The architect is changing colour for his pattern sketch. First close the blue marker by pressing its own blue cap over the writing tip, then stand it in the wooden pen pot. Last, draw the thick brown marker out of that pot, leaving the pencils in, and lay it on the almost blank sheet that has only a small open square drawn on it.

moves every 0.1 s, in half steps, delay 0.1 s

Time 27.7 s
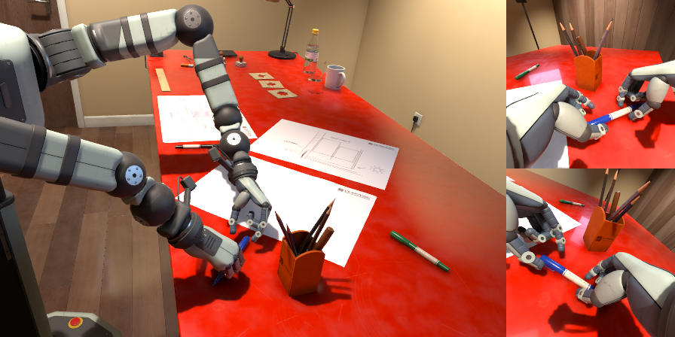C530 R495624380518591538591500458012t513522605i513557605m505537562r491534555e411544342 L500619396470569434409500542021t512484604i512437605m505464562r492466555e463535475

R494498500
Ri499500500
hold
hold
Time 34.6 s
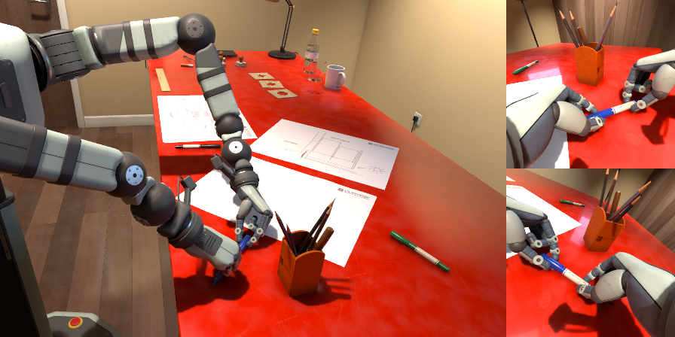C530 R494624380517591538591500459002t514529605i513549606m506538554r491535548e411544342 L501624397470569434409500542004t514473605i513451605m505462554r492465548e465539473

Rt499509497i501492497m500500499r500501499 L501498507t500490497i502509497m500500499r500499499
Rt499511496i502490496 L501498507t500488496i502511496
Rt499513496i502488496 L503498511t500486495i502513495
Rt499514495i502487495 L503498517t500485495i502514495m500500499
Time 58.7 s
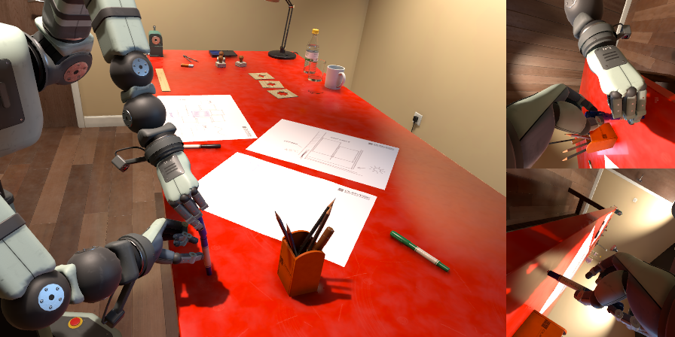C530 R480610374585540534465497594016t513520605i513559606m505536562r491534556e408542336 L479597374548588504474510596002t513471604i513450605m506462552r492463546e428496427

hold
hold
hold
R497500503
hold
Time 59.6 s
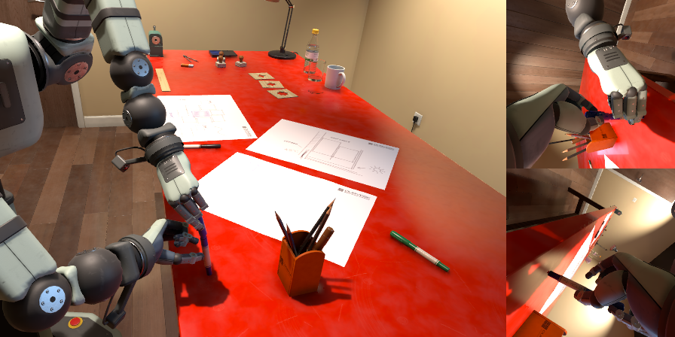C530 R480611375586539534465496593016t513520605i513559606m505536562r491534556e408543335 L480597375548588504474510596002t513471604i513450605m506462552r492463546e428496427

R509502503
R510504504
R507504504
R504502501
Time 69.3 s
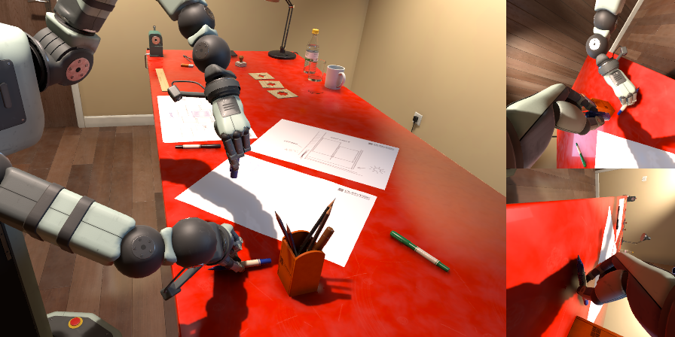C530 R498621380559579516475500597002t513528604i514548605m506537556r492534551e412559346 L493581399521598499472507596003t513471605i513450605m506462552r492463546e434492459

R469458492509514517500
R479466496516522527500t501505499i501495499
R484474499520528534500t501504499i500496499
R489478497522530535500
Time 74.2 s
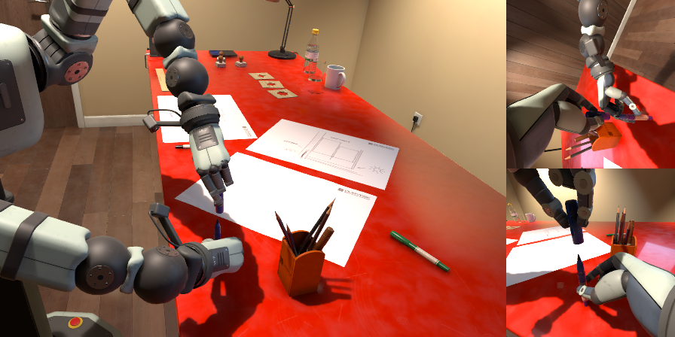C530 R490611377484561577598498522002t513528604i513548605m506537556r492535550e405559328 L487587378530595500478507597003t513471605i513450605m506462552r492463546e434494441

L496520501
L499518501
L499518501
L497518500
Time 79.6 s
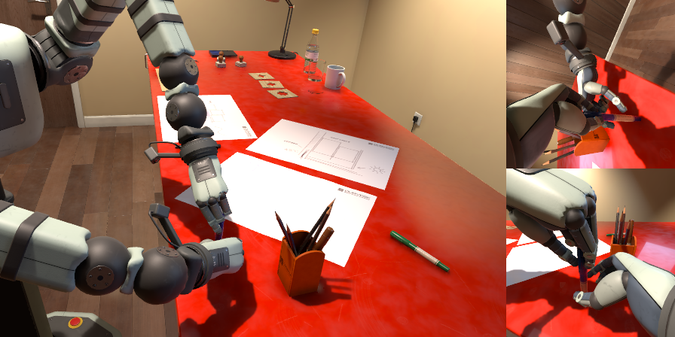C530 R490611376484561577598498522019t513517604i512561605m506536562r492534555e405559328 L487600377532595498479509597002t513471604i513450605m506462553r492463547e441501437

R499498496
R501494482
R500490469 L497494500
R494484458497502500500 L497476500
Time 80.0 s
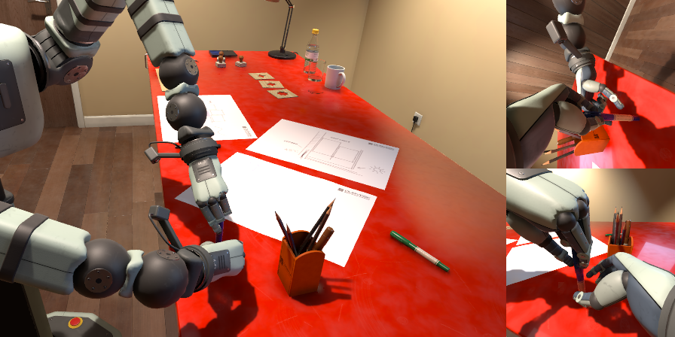C530 R491611374484561577598498522019t513517604i512561605m506536562r492534556e405559328 L487600377531595498479509597002t513471604i513450605m506462553r492463547e441501437

R480478449493506501500 L499454499t501492498i501508498
R454472447487510502500 L501430499500504500500t500495499i500504499
R432466447484512502500 L504412499500506500500t500496499m500501501r500501502
R424464446483512503500 L508400500500508500500m500501502
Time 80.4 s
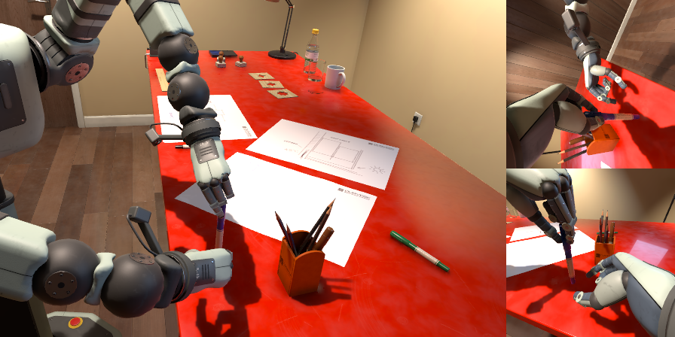C530 R484606362488566574599500516019t513517604i512561605m506536562r492534556e399552320 L488589376531595498481509598003t513471605i513450605m506462553r492463547e437496440

R427468448483512503500 L513394498500510500500r500501502
R437472455484512502500 L517394497500512500500m499500502
R452478464487508502500 L527400495501512499500
R466484475492506503500 L548412491501514499500
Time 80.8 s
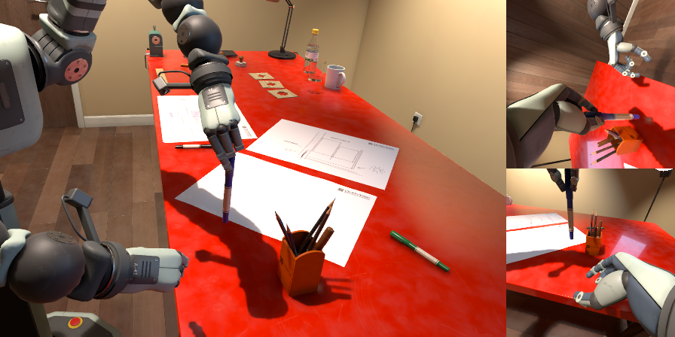C530 R470600351493575566600503506019t513517604i512561605m506536562r492534556e384536308 L492566375531595495488509599003t513472605i513450605m505463555r492465549e430490447

R477490486494504503500 L571430485500518500500
R489496494 L592462481500520500500t500494498i501506498r500500501
L600486481501520499500t500493498i501507498
L590498482500518500500t500492497i501508497m500500499r500500499
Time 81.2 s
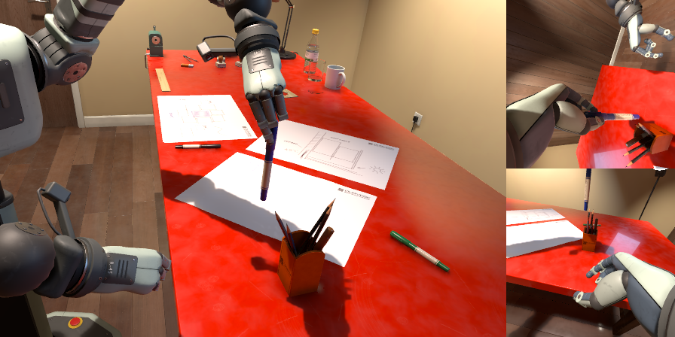C530 R466598348494577564600505504019t513517604i512561605m506536562r492534556e378531306 L511553370530595492504507600002t513471605i513450605m505463555r492465550e444502444

R499498501 L573500485499514499500t501490497i502510496m500499498
L552498490500510497500t501489497i502511496r500499498
L534496494500506497500e536582466
L514496500m500500499r500499499
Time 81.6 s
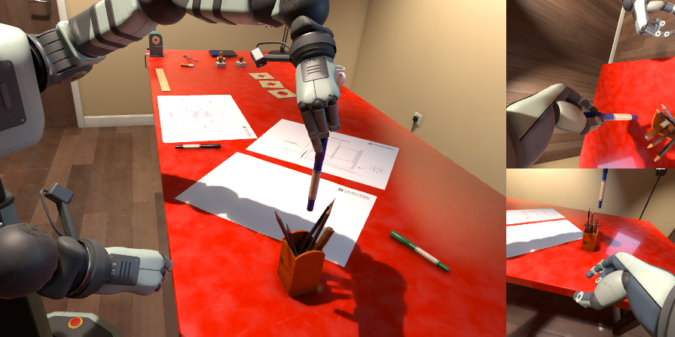C530 R466598348494577564600505504019t513517604i512561605m506536562r492534556e378531306 L525554367530595489513507599002t513471605i514451605m505462554r492464548e456521437

Lt501491497i501508497
L496498501499500499500t500495498i500505498
Lt500496499i500504499m500500501r500501501
Lm500501502
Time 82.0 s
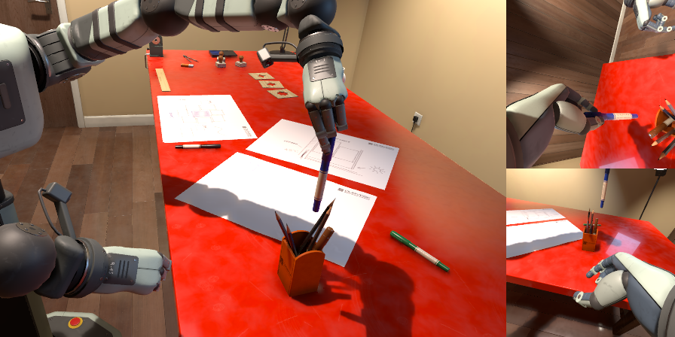C530 R466598348494577564600505504019t513517604i512561605m506536562r492534556e378531306 L526554367530595489513507599003t513471604i513450605m505462553r492463547e457522436

Lr500501502
Lm500501502
L493498504
L492498506
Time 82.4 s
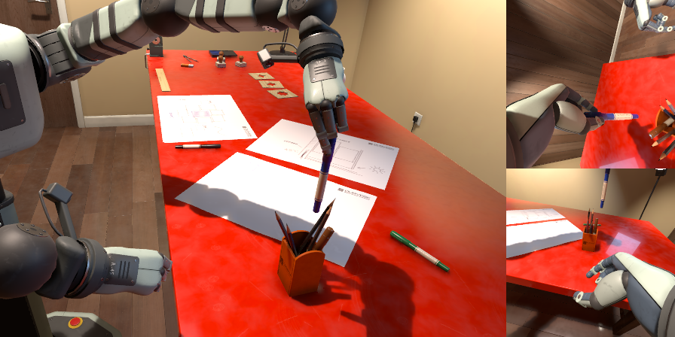C530 R466598348494577564600505504019t513517604i512561605m506536562r492534556e378531306 L526554367530595489513508599002t513472605i513450605m505463555r492465549e457522436

hold
hold
hold
L494512503501496501500
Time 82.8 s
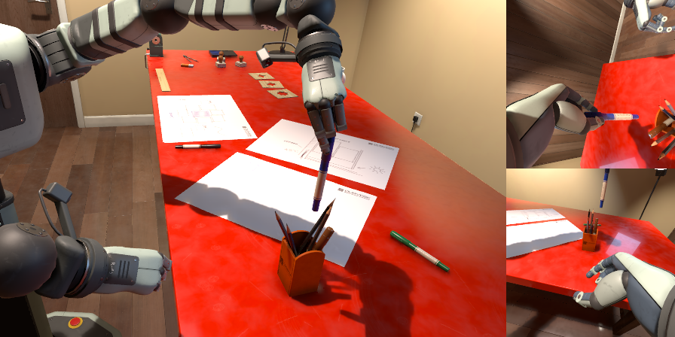C530 R466598348494577564600505504019t513517604i512561605m506536562r492534556e378531306 L526554367530595489513508599002t513472605i513450605m505463556r492465549e457521437

L494526503503488503500
L496540507504482501500
L494552509504478501500
L496558507504482501500
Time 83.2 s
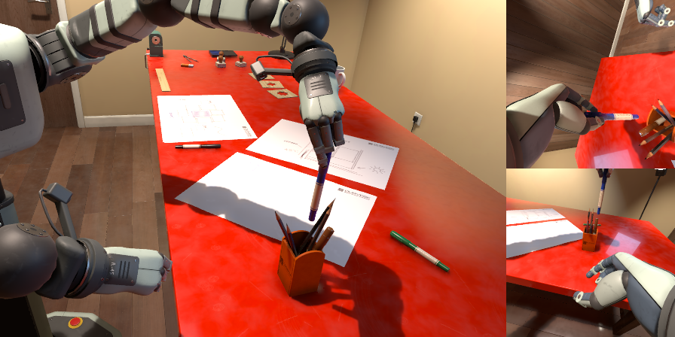C530 R466598348494577564600505504019t513517604i512561605m506536562r492534556e378531306 L525563368530595495501505600002t513472605i513450605m505463556r492465549e454517438

L497558506501490501500
L497556503500496500500
L497554503
L497546500
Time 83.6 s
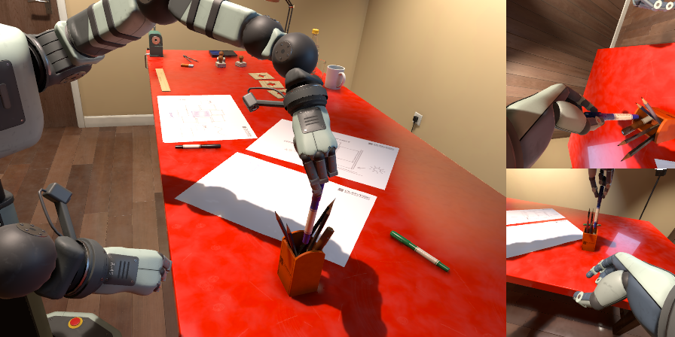C530 R466598348494577564600505504019t513517604i512561605m506536562r492534556e378531306 L525575369529596497496504600002t513472605i513450605m505463556r492465549e455518437

L496540499
L491532494
L487524493
L487524493503500500500
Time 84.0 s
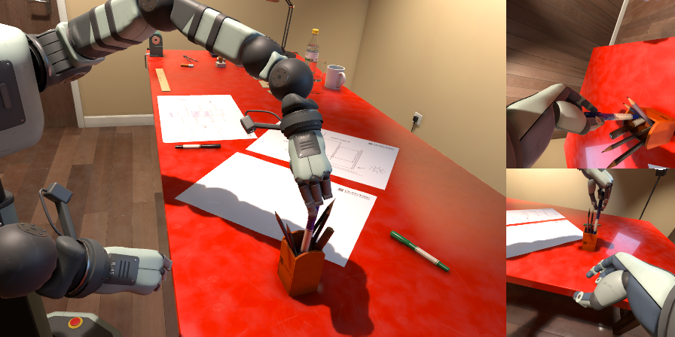C530 R466598348494577564600505504019t513517604i512561605m506536562r492534556e378531306 L524583367529596497496504600002t513472605i513450605m505463556r492465549e456520436

L489524494
L491524497504500501500
L494522500504500501500
L497512500503500500500
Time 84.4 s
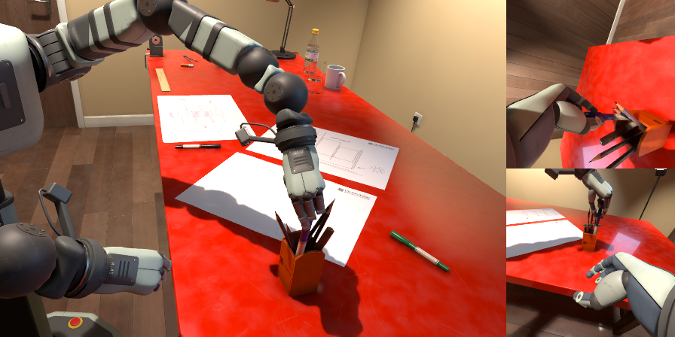C530 R466598348494577564600505504019t513517604i512561605m506536562r492534556e378531306 L523589366529596500496501600002t513472605i513450605m505463556r492465549e456522434

L496502501
hold
hold
hold
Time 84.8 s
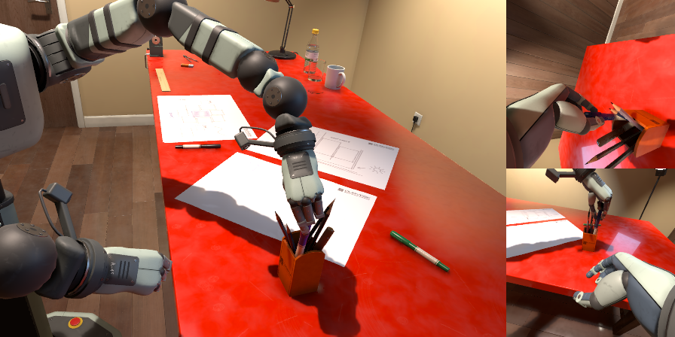C530 R466598348494577564600505504019t513517604i512561605m506536562r492534556e378531306 L523589366529596501496500600002t513472605i513450605m505463556r492465549e456522434

hold
L499498501
L501498501
hold
hold
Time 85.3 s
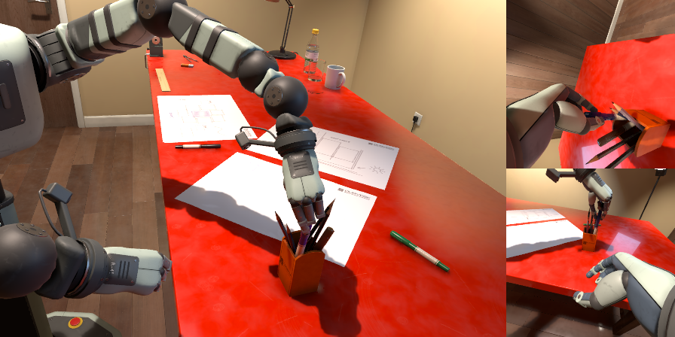C530 R466598348494577564600505504019t513517604i512561605m506536562r492534556e378531306 L523589366529596501496500600002t513472605i513450605m505463556r492465549e456523434

hold
L497500503
L496506501
L496510501503500500500
L497510500
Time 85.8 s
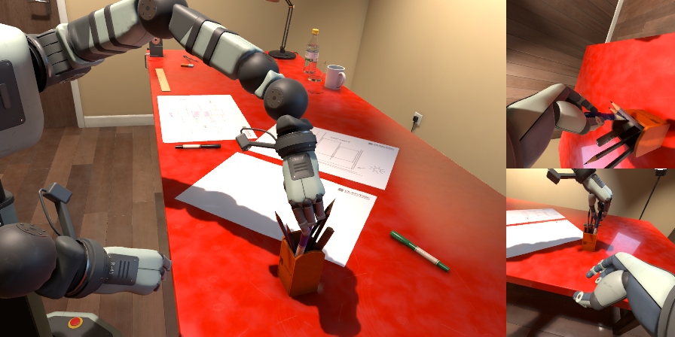C530 R466598348494577564600505504019t513517604i512561605m506536562r492534556e378531306 L523590366529596501496500600002t513472605i513450605m505463556r492465549e456523434

L497510500
L499510501501500501500
L497510503503500500500
L496510501503500500500
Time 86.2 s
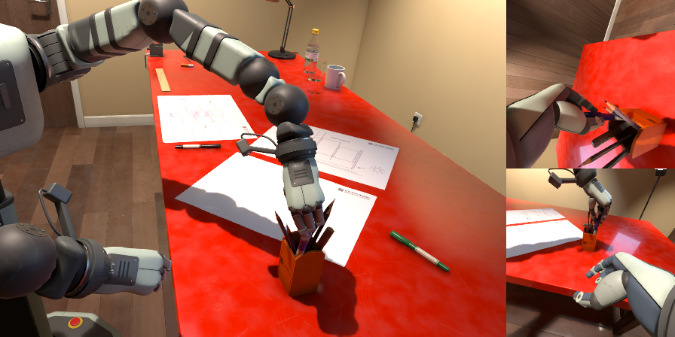C530 R466598348494577564600505504019t513517604i512561605m506536562r492534556e378531306 L523593366528596503496498600002t513472605i513450605m505463556r492465549e456525432

L496508501
L497510500
L497510500503500500500
L497510503
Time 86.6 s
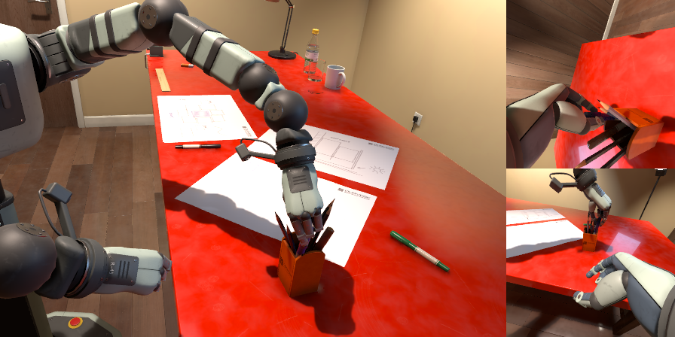C530 R466598348494577564600505504019t513517604i512561605m506536562r492534556e378531306 L523595366528596505496496600002t513472605i513450605m505463556r492465549e457526431

L497510503
L497510503
L499508501
L499508501
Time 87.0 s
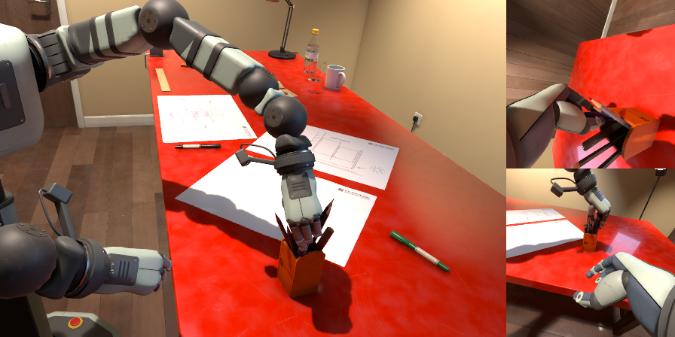C530 R466598348494577564600505504019t513517604i512561605m506536562r492534556e378531306 L523598366528596505496496600002t513472605i513450605m505463555r492465549e457527431

L497498503t499494498i501506498
L497498503t499493498i501507498m500499500
Lm500499499r500500499
Lt500492498i501508498
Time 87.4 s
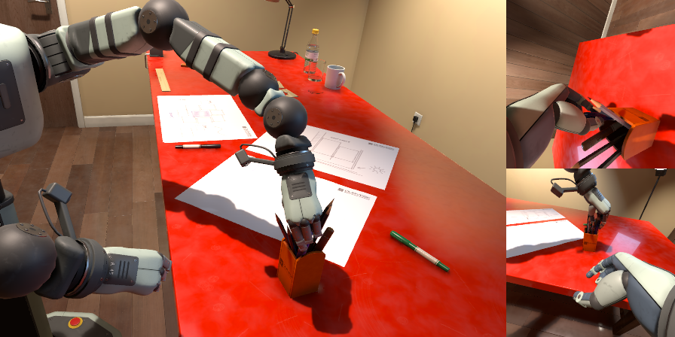C530 R466598348494577564600505504019t513517604i512561605m506536562r492534556e378531306 L523598366528596505496496600002t512471605i513450605m505463555r492465549e457528431

hold
hold
hold
Lt501493498i501507497
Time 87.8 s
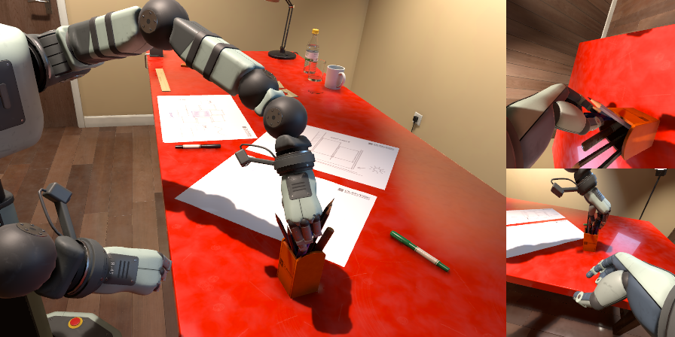C530 R466598348494577564600505504019t513517604i512561605m506536562r492534556e378531306 L523598366528596505496496600002t512471605i513451605m505462554r492465548e457527431

Lt501497499i501503499
Lt500501500i500499500
hold
hold
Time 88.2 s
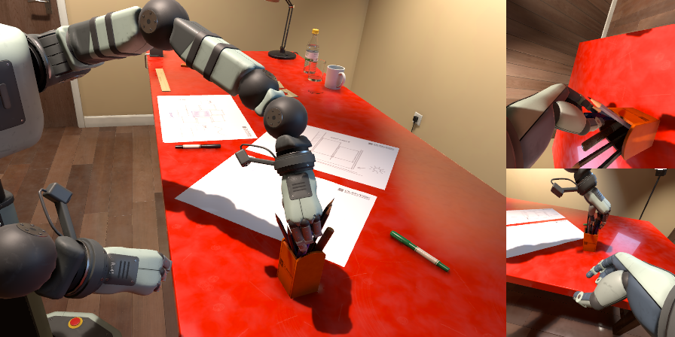C530 R466598348494577564600505504019t513517604i512561605m506536562r492534556e378531306 L523598366528596505496496600004t512473605i513450605m505462554r492465548e457527431

Lt500501500i500499500
Lt500502500i500498500
Lt500506500i499494500m500500501r500500501
Li499494500m500500502r500501504
Lm500502504r500501505
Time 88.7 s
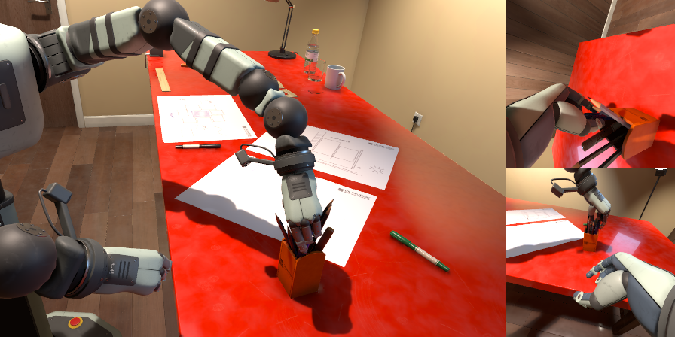C530 R466598348494577564600505504019t513517604i512561605m506536562r492534556e378531306 L523598366528596505496496600009t512476605i513446605m505462555r492465549e457527431

Lt501501500m500502504
Lm500500502r500501503
Lm500500502
Lm500500502r500500502
Lm500501503r500500501
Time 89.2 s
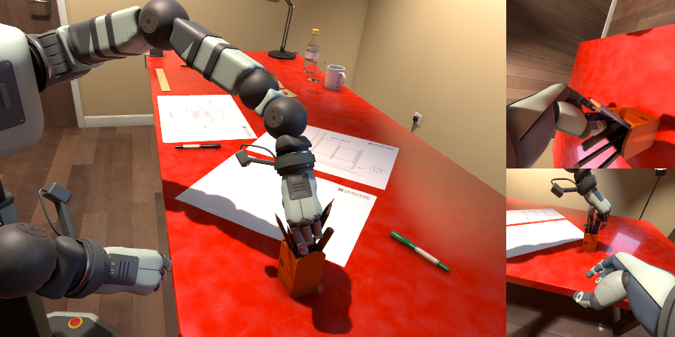C530 R466598348494577564600505504019t513517604i512561605m506536562r492534556e378531306 L523598366528596505496496600013t513478605i512443605m505464559r492466554e457527431

L499486501m500500502
L500470500
L501454496501496501500m500499501
L501446496501492501500m500499501
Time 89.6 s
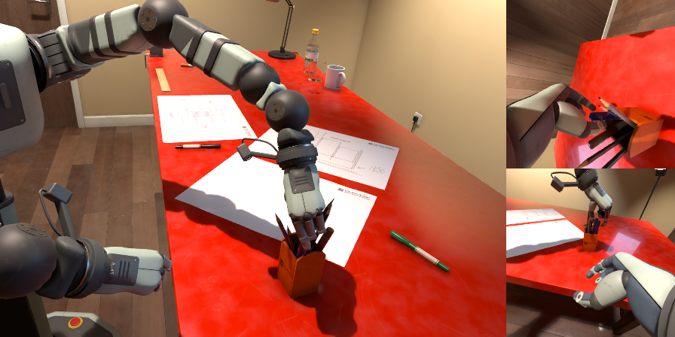C530 R466598348494577564600505504019t513517604i512561605m506536562r492534556e378531306 L524592365528596506495495600013t513478605i512443605m505464561r492466555e456526430

L504454499500480500500
L506472503499466499500
L509484506500454497500
L509486506501450499500
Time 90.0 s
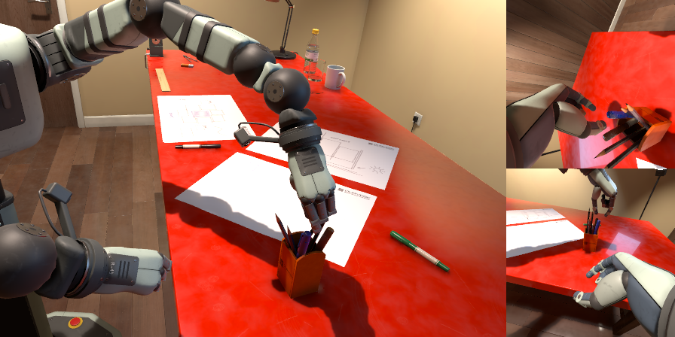C530 R466598348494577564600505504019t513517604i512561605m506536562r492534556e378531306 L526585365526596512471495596013t513478605i512443605m505464562r492466555e452521428

L509488506500448500500
L510488507500448500500
L510492507501450499500
L513498507501448499500
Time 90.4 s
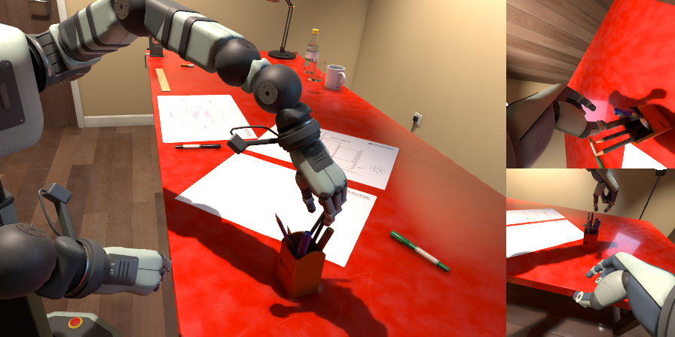C530 R466598348494577564600505504019t513517604i512561605m506536562r492534556e378531306 L529583367519596522437495577013t513478605i512443605m505464562r492466555e448521421

L516504507500448500500
L518510507499450499500
L514510506500460497500
L507506504501472499500
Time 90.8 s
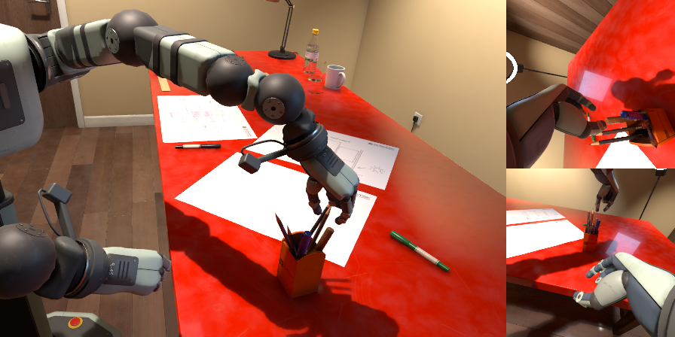C530 R466598348494577564600505504019t513517604i512561605m506536562r492534556e378531306 L533585367510596527413495549013t513478605i512443605m505464562r492466555e448536412

L503502503500482500500
L503500503497486497500e518540510
L499506510500486497500
L496518516500488500500
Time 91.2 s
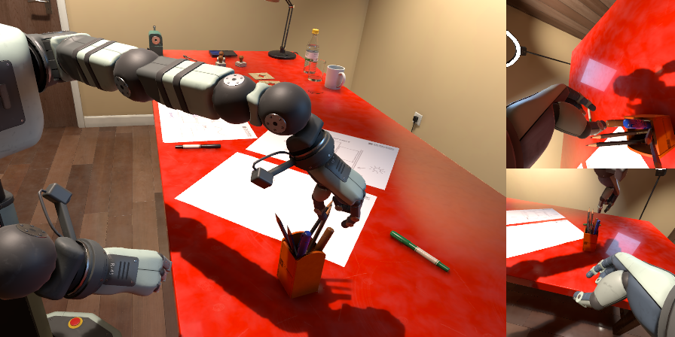C530 R466598348494577564600505504019t513517604i512561605m506536562r492534556e378531306 L535586367508595529408496539013t513478605i512443605m505464562r492466555e450546411

L494520511
L496510510500498500500e506502506
hold
hold
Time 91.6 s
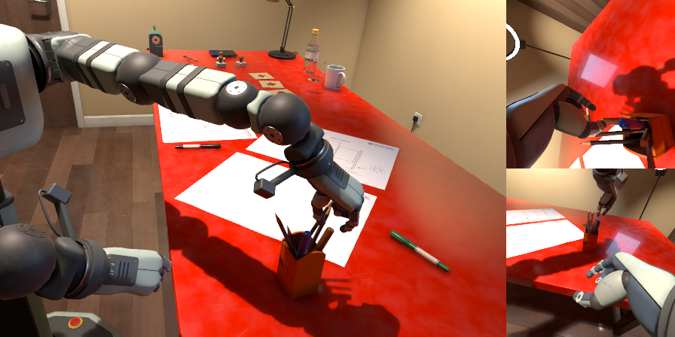C530 R466598348494577564600505504019t513517604i512561605m506536562r492534556e378531306 L535589368506595530406495535013t513478605i512443605m505464562r492466555e451547412

hold
hold
L494508514
L493520521499500499500
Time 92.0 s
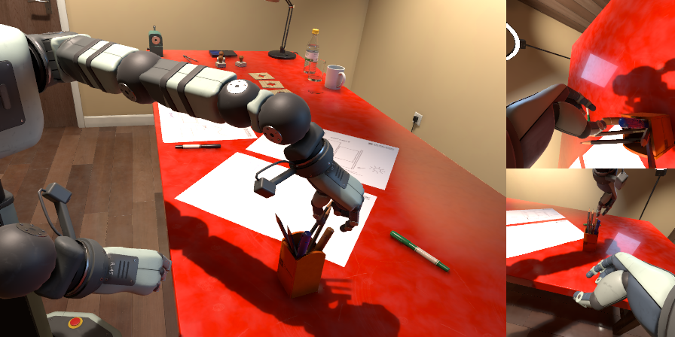C530 R466598348494577564600505504019t513517604i512561605m506536562r492534556e378531306 L535590369506595529406495535013t513478605i512443605m505464562r492466555e450544412

L490522518
L492522514
L494524511
L499520510
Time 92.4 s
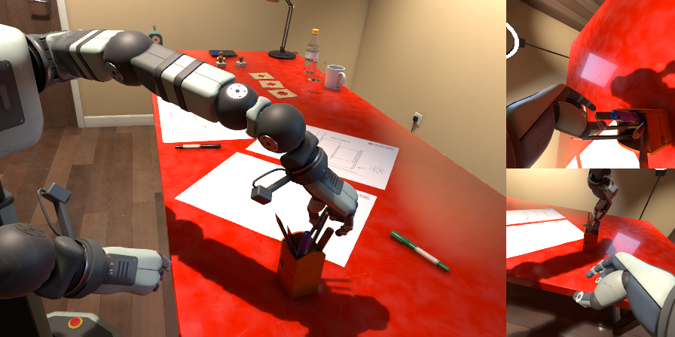C530 R466598348494577564600505504019t513517604i512561605m506536562r492534556e378531306 L534595371507596529406496535013t513478605i512443605m505464562r492466555e447539410

L497512509
hold
hold
Lt500497500i500502500
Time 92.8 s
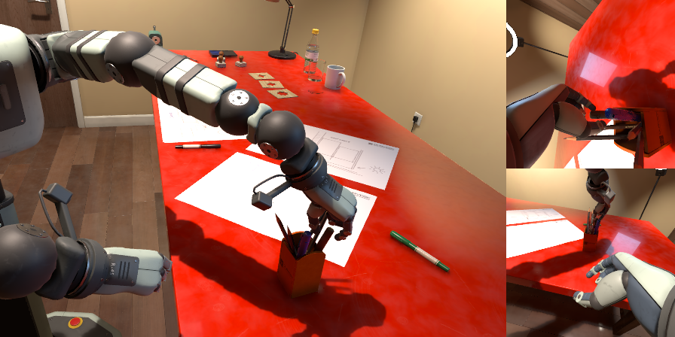C530 R466598348494577564600505504019t513517604i512561605m506536562r492534556e378531306 L534597372507596529406496535013t513478605i512443605m505464562r492466555e447539410

Lt500494500i500506500
Lt500494500
Lt500494500i501506500
Lt500494500i501506500
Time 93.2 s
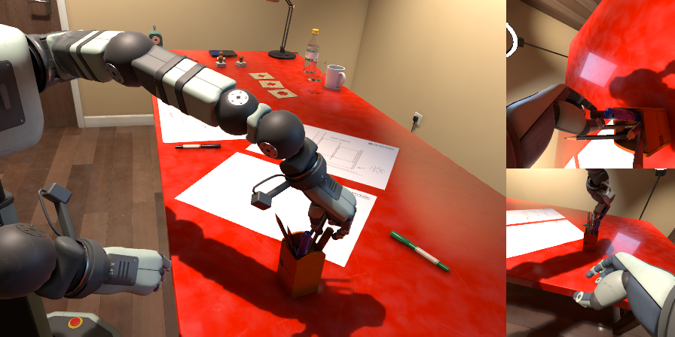C530 R466598348494577564600505504019t513517604i512561605m506536562r492534556e378531306 L534597372507596529406496535005t513473605i513448606m505464562r492466555e447539410

L496498504t500498499i500502499
Lt501494498i501506498
Lt501490496i501510496m500500497r500500498
Lt501488496i502512496
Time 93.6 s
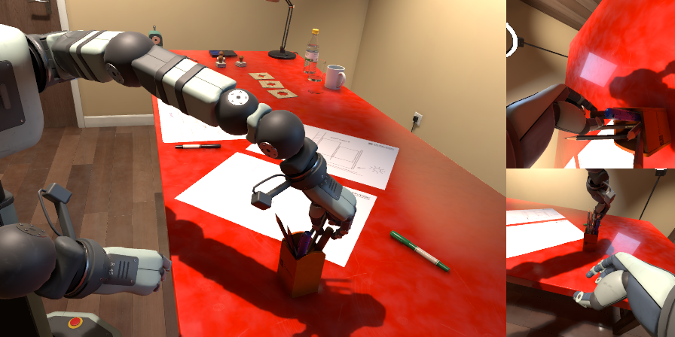C530 R466598348494577564600505504019t513517604i512561605m506536562r492534556e378531306 L534597372507596529406496535003t513472605i513449605m505463562r492466555e447539410

Lr500500497
Lm500500497
Lt501492498i501508498r500500498
Lt501495499i501505499m500500497r500500498
Lm500500497r500500498
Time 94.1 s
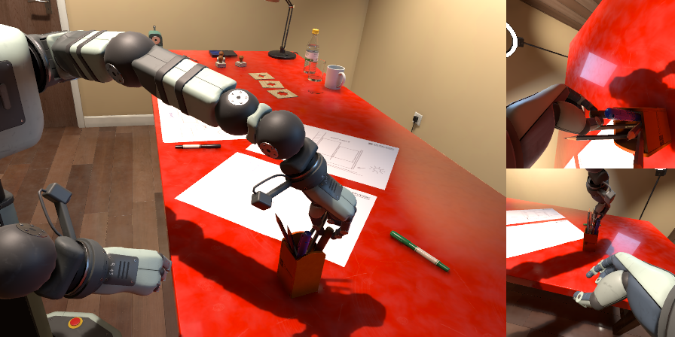C530 R466598348494577564600505504019t513517604i512561605m506536562r492534556e378531306 L534597372507596529406496535002t512471604i513449605m505463558r492466552e447539410

Lr500499498
Lm500500499
L494500506
hold
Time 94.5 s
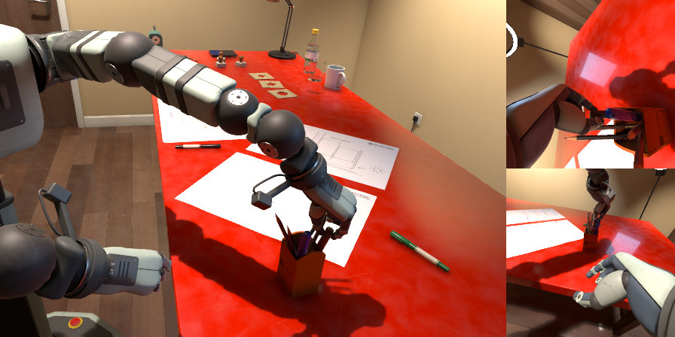C530 R466598348494577564600505504019t513517604i512561605m506536562r492534556e378531306 L534597372507596529406496535003t513471605i513449606m506463555r492465550e447539410

hold
L496498504
hold
L497492506
L497482506
L497472506
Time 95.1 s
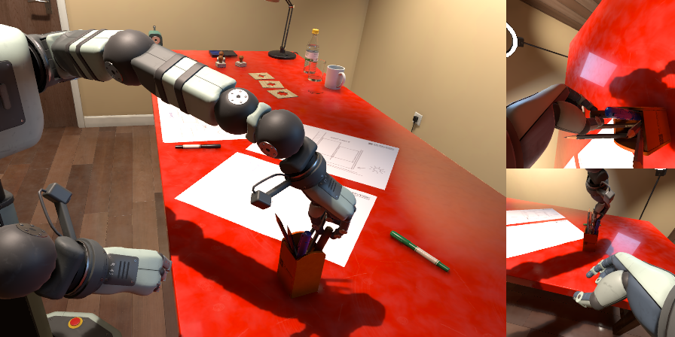C530 R466598348494577564600505504019t513517604i512561605m506536562r492534556e378531306 L534596372507596529406496535003t513472605i513449606m506463555r492465549e447538410

L499468507
L499462507500502500500
L500454508499504499500
L500448508499508499500
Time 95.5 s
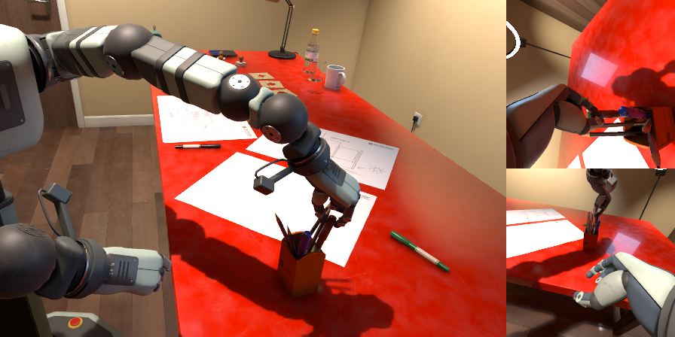C530 R466598348494577564600505504019t513517604i512561605m506536562r492534556e378531306 L535588372507596529407496536003t513471605i513449606m506463555r492465549e447534411

L500444508499510499500
L500442508496510499500
L500440508496508499500
L499450507499506499500
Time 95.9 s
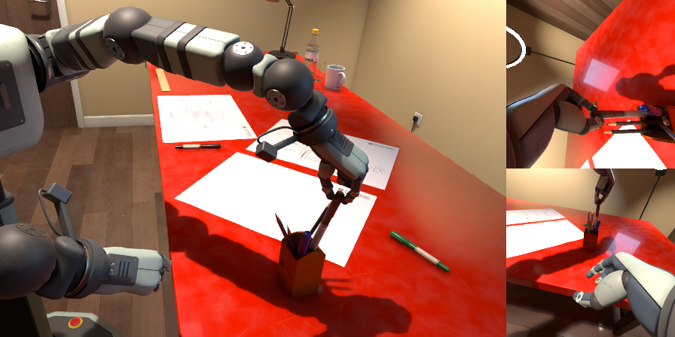C530 R466598348494577564600505504019t513517604i512561605m506536562r492534556e378531306 L536576373510596526410498543003t513471605i513449606m506463555r492465549e447528415

L499464507499504499500
L497476506499504499500
hold
hold
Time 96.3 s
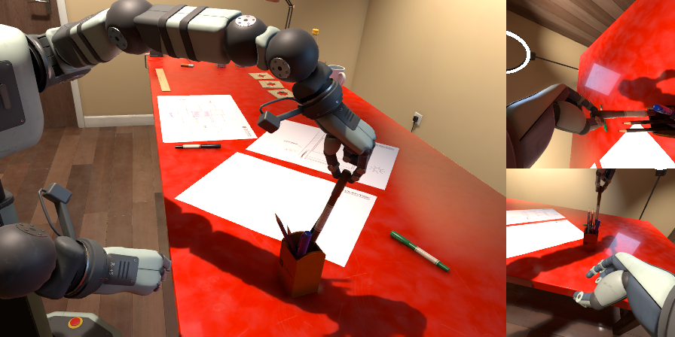C530 R466598348494577564600505504019t513517604i512561605m506536562r492534556e378531306 L537569374512596525411499546003t513471605i513449606m506463555r492465549e447526416

hold
hold
hold
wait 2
L492484509499500501500
